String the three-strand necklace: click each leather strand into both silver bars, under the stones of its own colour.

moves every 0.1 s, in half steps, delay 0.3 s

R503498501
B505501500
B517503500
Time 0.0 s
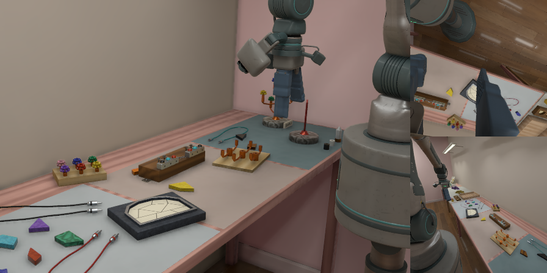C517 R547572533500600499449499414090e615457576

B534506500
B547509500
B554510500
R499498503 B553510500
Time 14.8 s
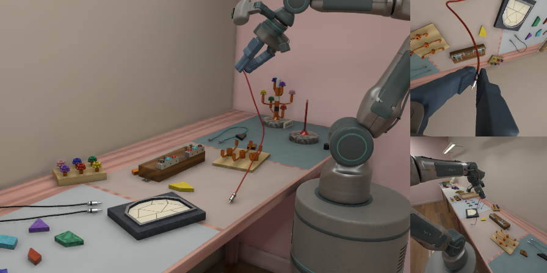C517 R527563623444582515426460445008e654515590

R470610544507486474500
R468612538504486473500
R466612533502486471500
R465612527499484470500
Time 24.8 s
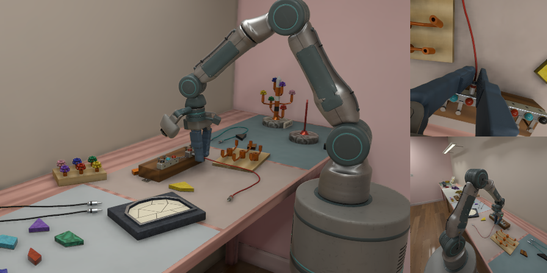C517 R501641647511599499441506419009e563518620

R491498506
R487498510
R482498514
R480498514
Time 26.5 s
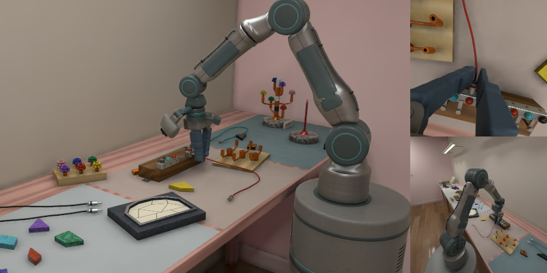C517 R500641647511599499441506419009e563518620

hold
hold
hold
hold
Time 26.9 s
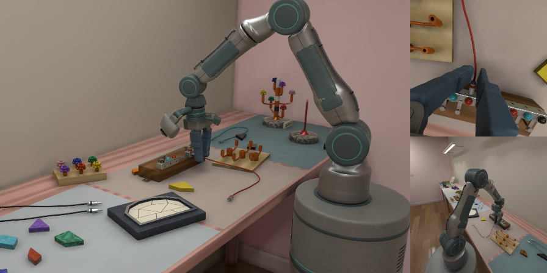C517 R500641646511599499441506419013e563518620

R502476499501498502500
R502456499500496504523
R501448497503488512500
R503456492505480517500
R506462483506472521500
R508464477508468525500
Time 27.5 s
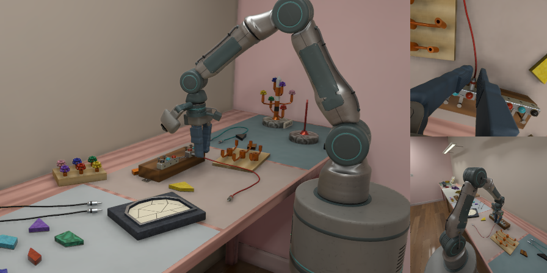C517 R500635646508600500444504417029e568516618

R510468470508468527500
R510472466508468527500
R513476463510468524500
R515480462511468523500
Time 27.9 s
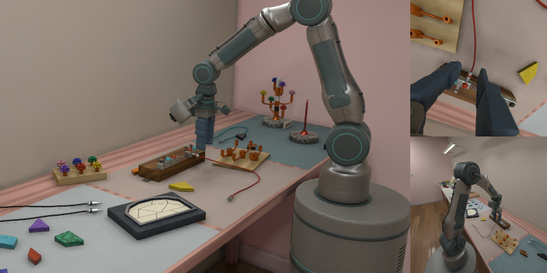C517 R501628642490599505462501407036e581509612

R516482459513468523500
R517484457513468521500
R518488454512466519500
R520490451513464516500
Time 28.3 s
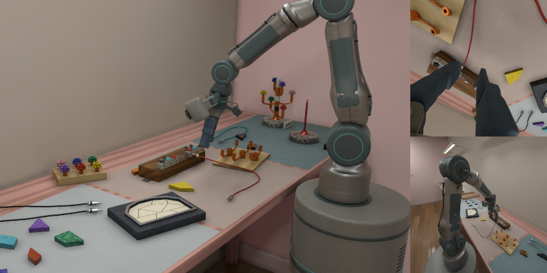C517 R504624634473596510484505401036e595506606

R521492449514464514500
R524494446513464510500
R526498445512462504500
R527500444510460498500
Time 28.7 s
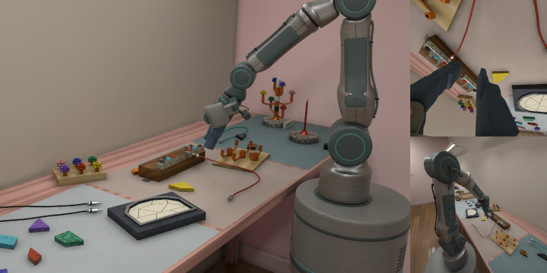C517 R507622625459591511507515401036e606505602

R526502445510460492500
R527506444507462486500
R526510447505464481500
R526510451502466478500
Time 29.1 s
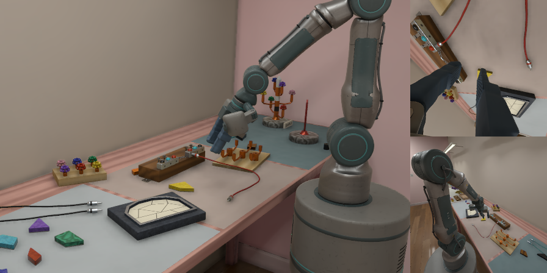C517 R511622615456590507530522407036e612504601

R525512456499466477500
R526514457498468473500
R525516460497470471500
R522516463496472469500
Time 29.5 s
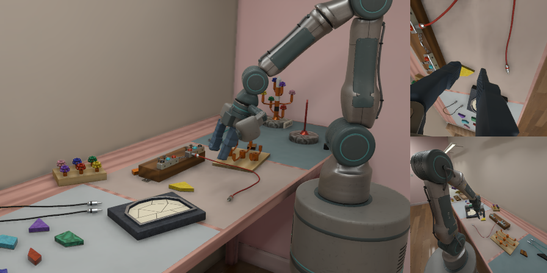C517 R517625604469595500557519420036e611504601

R522518468495472470500
R521520472494472468500
R520520475494474468500
R518522476491474467500
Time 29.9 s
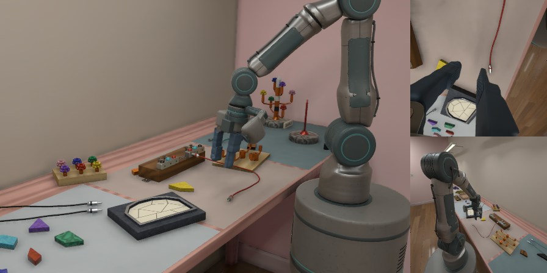C517 R521629596490599494575503434036e601505601

R518524480489476468500
R516526485489476468500
R513522490491480471500
R510520492490482474500
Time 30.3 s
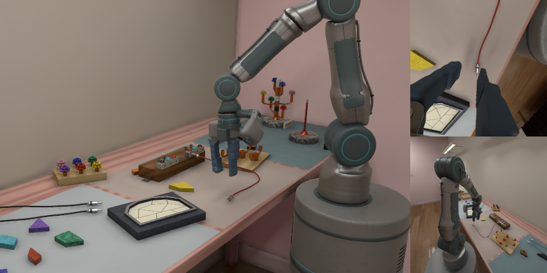C517 R524634591514598488584482449036e586507601

R509514496493486481500
R506510500495490487500
R504504500497496493500
R503502501498498494500
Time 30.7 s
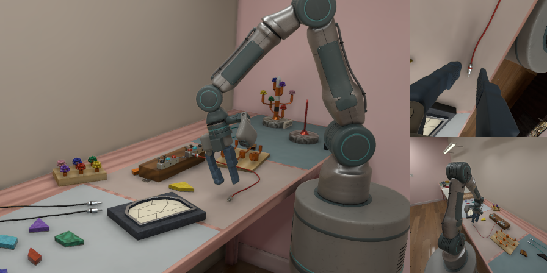C517 R526638589533593485585463462036e572512601

R503500501
hold
hold
hold
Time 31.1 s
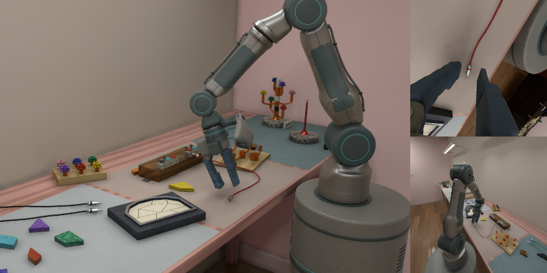C517 R526639589538591484584459465036e569513601

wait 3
R504520500500500500479
R507540502
R507546502
R506532500
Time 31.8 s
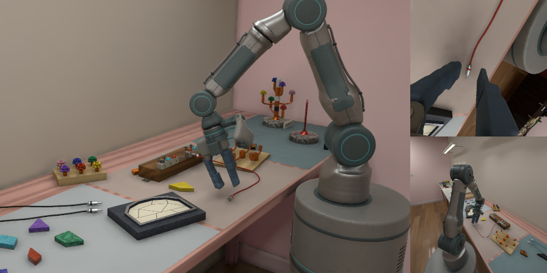C517 R526641589537591484584459465036e568514601

R506522500
R504514500
R504512500
R504510500
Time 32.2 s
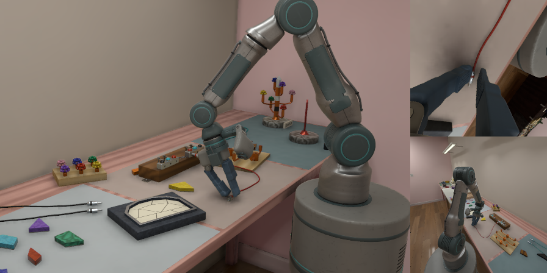C517 R527648589538591484584459465015e563516601

hold
R506506500500500500497
hold
R506506500499500498494
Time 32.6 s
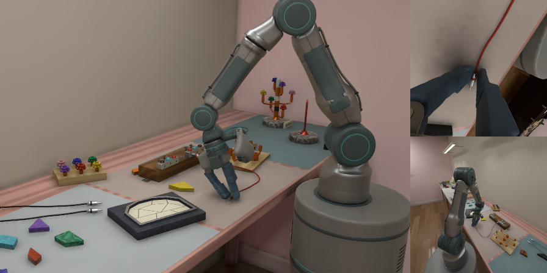C517 R527650589537592484585460465014e562517601

hold
R504502499499500498497
hold
hold
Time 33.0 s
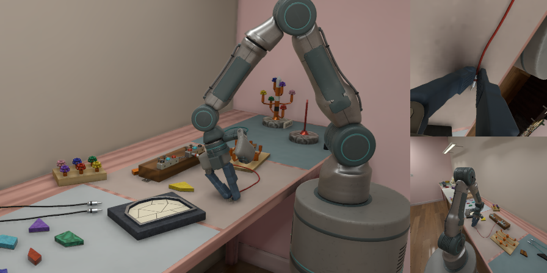C517 R527650589537592484585460465008e562517601

hold
R504484499
R504466500
R503444501
R501434502500500500507
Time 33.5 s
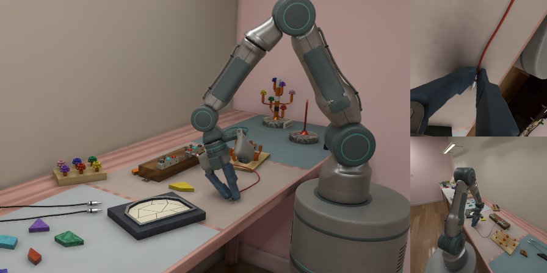C517 R527650589537591484584459465007e562517601

R501426502
R503438501
R503466501
R502490499
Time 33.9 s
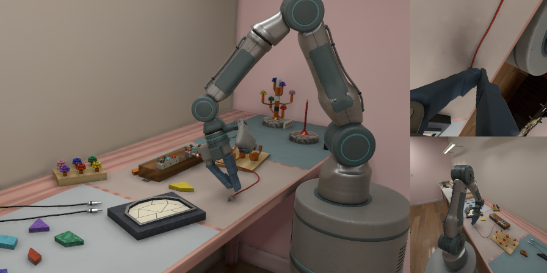C517 R527640589537591484584460465000e571512601

hold
hold
R499514503500500500526
R493528505
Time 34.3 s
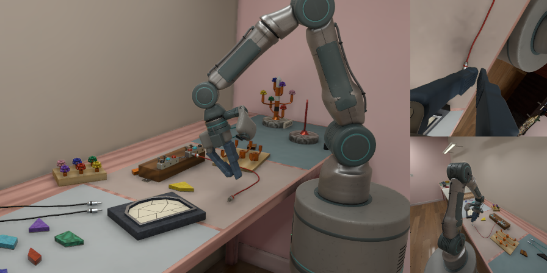C517 R527634589537591484584459465004e574511601

R493530505
R495520504
R501510502501500502500
hold
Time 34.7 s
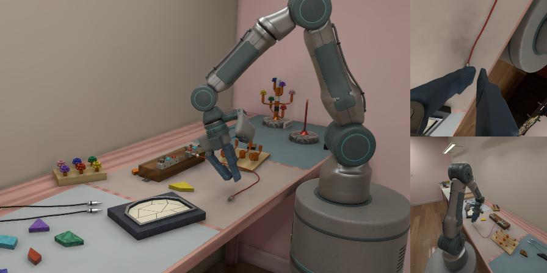C517 R526637590538591484584459465029e569513601

R503498501
hold
hold
hold
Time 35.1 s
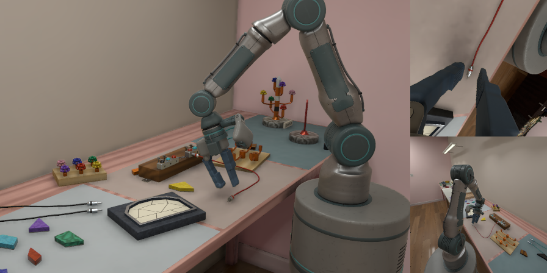C517 R526640590537591484584459465030e569514601

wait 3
R506518498500508500485
R510538494500514500500
R513546495500512500500
R509536496
R508526499
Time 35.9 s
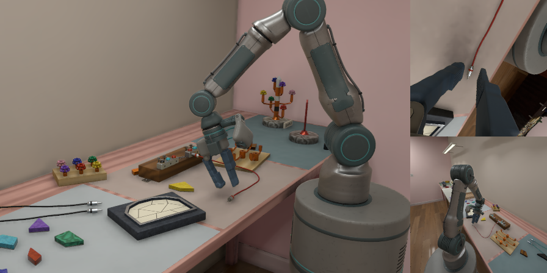C517 R526642590537591483583459462030e566515601

R506518498
R504512500
R504510499
R506510498500500500497
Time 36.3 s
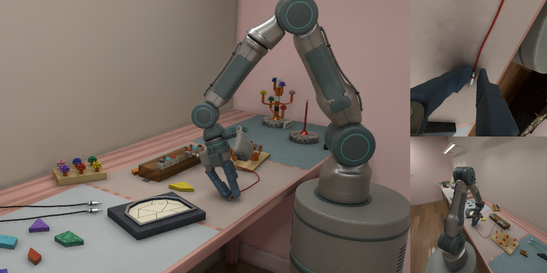C517 R527649589536591482582459459015e563516601

hold
R507510497499500496494
R506506498
hold
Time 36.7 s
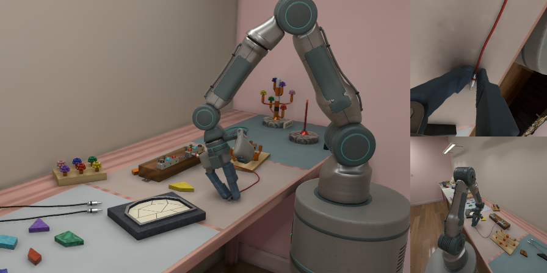C517 R527650589535592482582461459012e563516601

hold
hold
hold
R506490498
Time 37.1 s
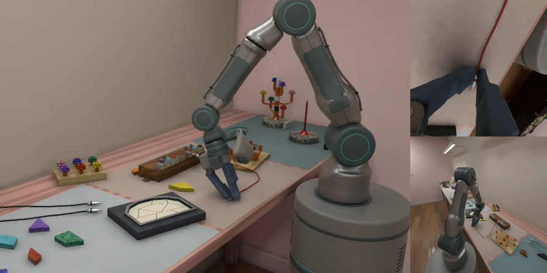C517 R527650589536591481582459459009e562517601

R506472498
R504446500
R503432501
R501424502
R503430501
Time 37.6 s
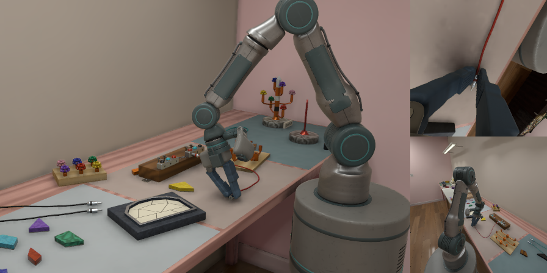C517 R528646588536591482582459459009e566515601

R503452501
hold
hold
hold
